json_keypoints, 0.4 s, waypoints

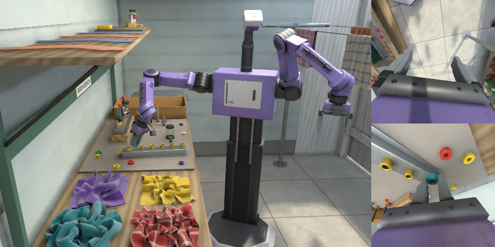R 426 -498 113, -8 -40 -91, 98 -20 1, 25. L 404 425 291, 0 0 -100, 0 100 0, 94. Base. Camera 1739 249 749, -89 -32 -33, -33 94 0
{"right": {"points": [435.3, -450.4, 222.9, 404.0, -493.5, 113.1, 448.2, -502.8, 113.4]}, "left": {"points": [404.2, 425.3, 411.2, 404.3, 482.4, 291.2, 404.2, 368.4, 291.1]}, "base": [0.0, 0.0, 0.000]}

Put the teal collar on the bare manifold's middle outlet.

{"right": {"points": [368.6, -371.9, 232.6, 332.9, -406.7, 122.9, 349.5, -417.9, 122.9]}, "left": {"points": [404.4, 425.5, 411.0, 404.5, 482.6, 291.1, 404.4, 368.6, 291.0]}}
